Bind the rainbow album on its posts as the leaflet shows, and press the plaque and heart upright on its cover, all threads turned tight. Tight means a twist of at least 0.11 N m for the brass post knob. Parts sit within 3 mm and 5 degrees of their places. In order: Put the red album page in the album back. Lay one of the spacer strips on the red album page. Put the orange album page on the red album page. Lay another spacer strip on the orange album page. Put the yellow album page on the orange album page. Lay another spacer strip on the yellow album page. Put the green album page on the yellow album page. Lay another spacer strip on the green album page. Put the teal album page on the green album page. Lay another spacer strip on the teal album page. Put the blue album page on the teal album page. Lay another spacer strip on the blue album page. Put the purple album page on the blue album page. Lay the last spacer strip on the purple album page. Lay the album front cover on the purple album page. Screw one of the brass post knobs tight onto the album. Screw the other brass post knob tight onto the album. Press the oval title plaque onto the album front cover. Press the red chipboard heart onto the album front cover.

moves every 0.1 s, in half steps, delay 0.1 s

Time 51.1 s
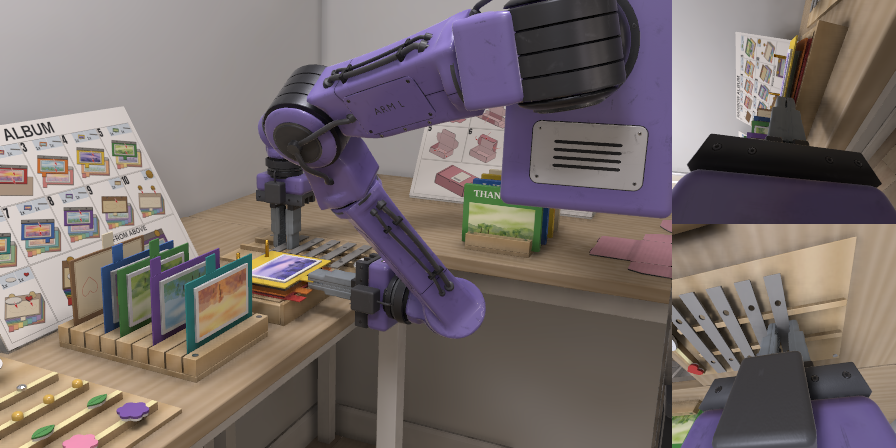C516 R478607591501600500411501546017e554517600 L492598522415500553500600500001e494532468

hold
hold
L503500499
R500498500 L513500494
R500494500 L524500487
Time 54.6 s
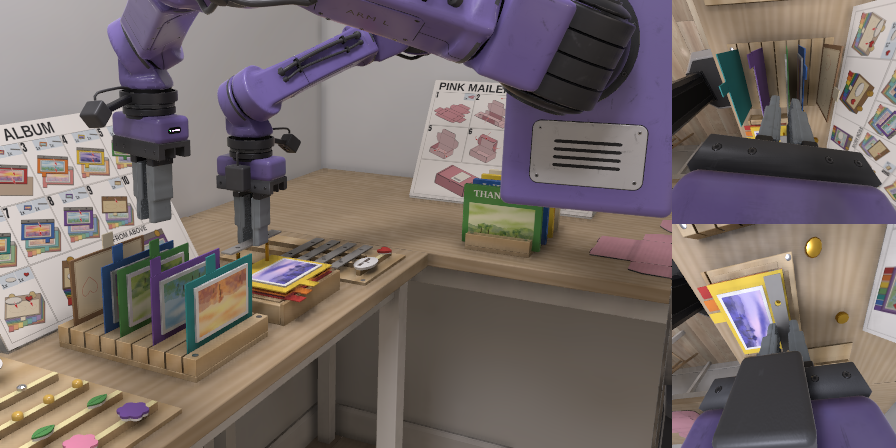C516 R469589538500600500411500546017e535507582 L442568492499600500421499561015e480489421

L495498502500482500500
hold
L500500500500498500500
hold
hold
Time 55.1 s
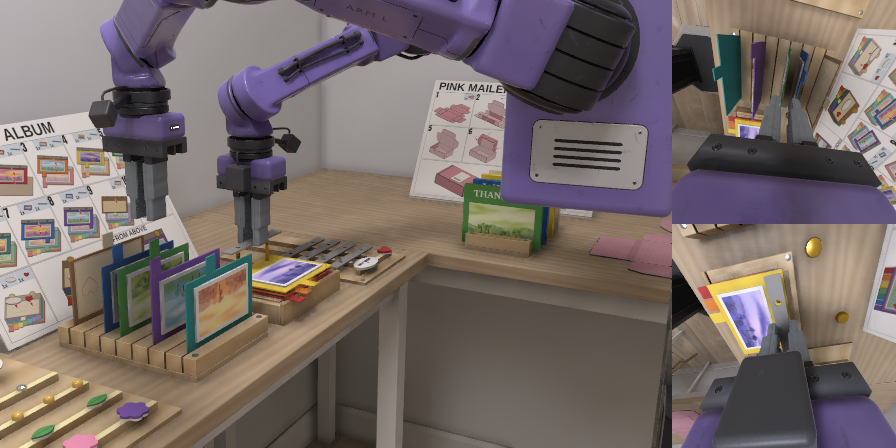C516 R469589538500600500411500546017e535507582 L440567493500600500411500546015e480488423

L502512501
R500502500 L502526501
R502506501 L503544499
R500510500 L501554498
R500514500 L500548500
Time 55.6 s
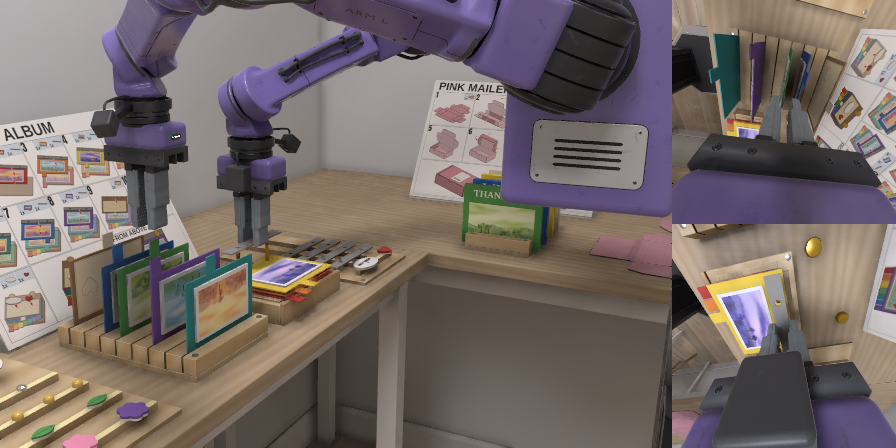C516 R469589538500600500411500546017e535508582 L441571493500600500411500545015e479490424

R500518500 L500534500500500500485
R502526501 L500518500
R502532501
R500536500
R498534499500500500510
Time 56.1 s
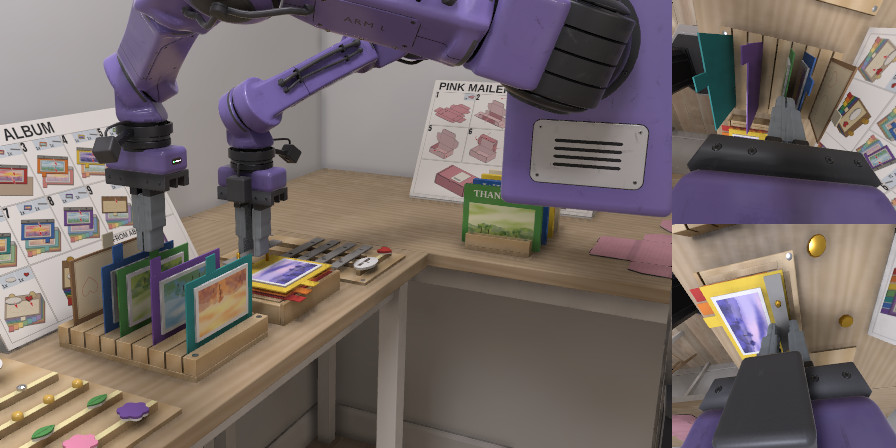C516 R469594538500600500411500546017e535510581 L441578493500600500411500546001e479492425

R498524499500498500504
R500512500 L500502500
L503482499
L503454499e506482489
L500410500e512464485
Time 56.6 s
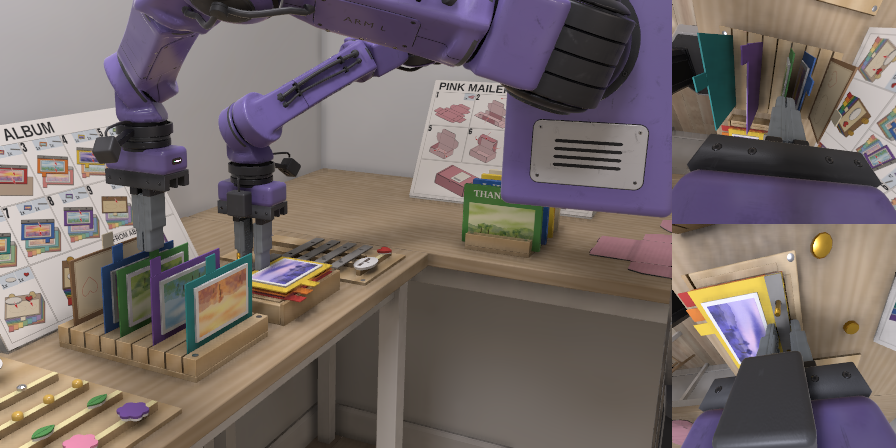C516 R469599538500600500411500545021e534512580 L441577493500600500411500546001e479492425

R500496500 L503380499e516452485
R500482500 L502362501e519446488
R500468500 L502362501
R502448501e509478512 L500382500500504500500
R503438503 L502410501501510498500
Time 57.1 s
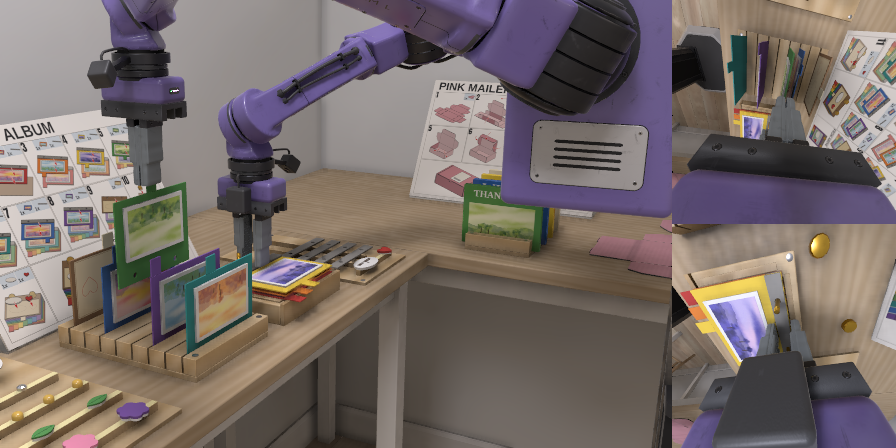C516 R469596538500600500411500545021e534511581 L441553493500600500411500545001e482482422

R505448517 L503446503500528500500
R511468534500500500503 L509474510500550500500
R521488561 L521494518498574499500
R529496585e545496552 L533500527498590499500
R535502604e557502561 L548500539500600500500e490522505
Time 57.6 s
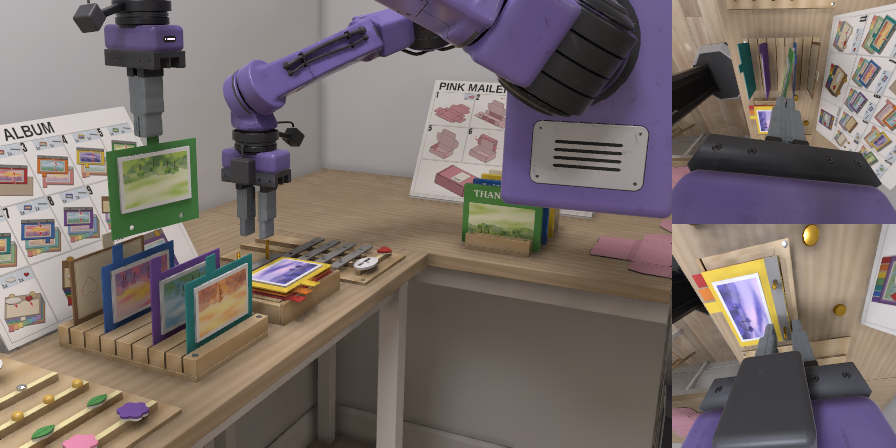C516 R470587543500600500411500545024e538506586 L442541494500600500426500567001e484479422

R538504614e563506561 L558498545502602505500e489524502
R541514617e566510558 L563500548503602516500
R541524617e563516550 L565500549507602528500
R539536614 L564498551507602541500
R537542609 L564498553505600551500
